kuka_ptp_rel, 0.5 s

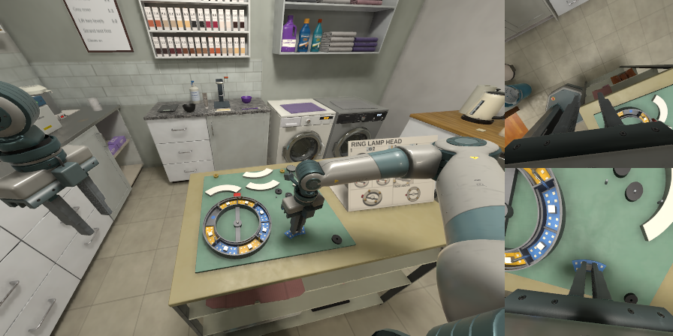R joints 92 57 -107 130 -99 78 70, 453 -274 867, 0 0 -100, 7 -100 0, 13. L joints 115 55 -96 124 -70 94 -41, 471 272 1091, 0 0 -100, 94 -34 0, 44. Torso joints 686. Base. Camera 139 -22 1426, 78 -21 -60, -26 -97 0

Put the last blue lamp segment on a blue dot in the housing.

R: PTP_REL {A1 5.91, A2 0.08, A3 2.27, A4 0.87, A5 7.20, A6 3.45, A7 -0.88}
R: GRIP(10.1)
L: PTP_REL {A1 0.07, A2 0.01, A3 0.04, A4 -0.02, A5 0.08, A6 0.06, A7 -0.02}
